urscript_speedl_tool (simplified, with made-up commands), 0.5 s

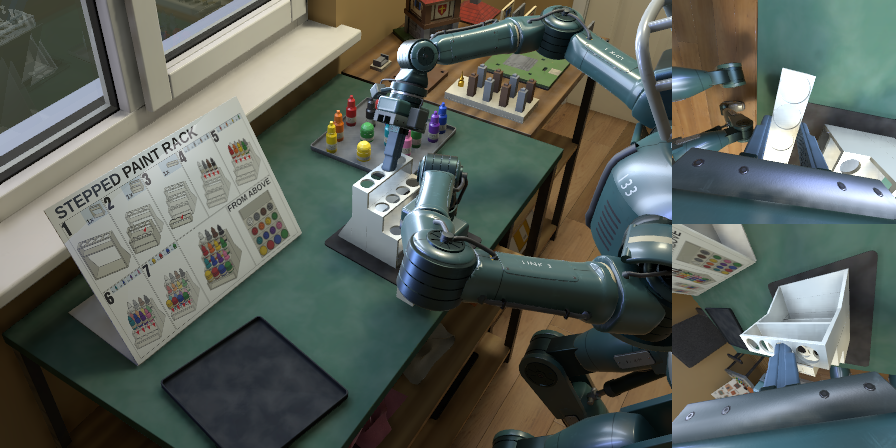R 98 851 1135, -24 80 -55, 60 57 56, 0. L 164 943 954, 0 100 -1, -75 0 66, 35. Base. Camera 1766, 0 66 75, 100 0 0

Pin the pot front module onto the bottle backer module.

right: speedl(in_tool([0.000, 0.000, 0.000, 0.00, 0.00, 0.00]), a=5)
right: rq_move(254)
left: speedl(in_tool([-0.140, 0.054, 0.008, -0.01, -0.01, -0.03]), a=5)
left: rq_move(255)
set_base([0.000, 0.000, 0.000])
